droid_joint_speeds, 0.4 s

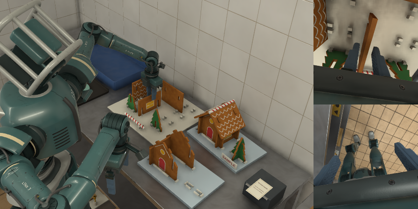R joints 104 38 -83 123 -72 97 -93, 336 -108 1170, 0 0 -100, 0 -100 0, 110. L joints 72 107 -97 97 -88 66 44, 246 605 958, 0 0 -100, 82 -58 0, 26. Torso joints 495. Base. Camera 634 -852 2061, -19 77 -61, 97 26 2

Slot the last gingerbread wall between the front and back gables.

[0.00, 0.00, 0.00, 0.00, 0.00, 0.00, 0.00, 0.00, -0.01, -0.02, -0.02, -0.01, 0.00, -0.03, 0.00, 0.77, 0.000, 0.000, 0.000, 0.000]
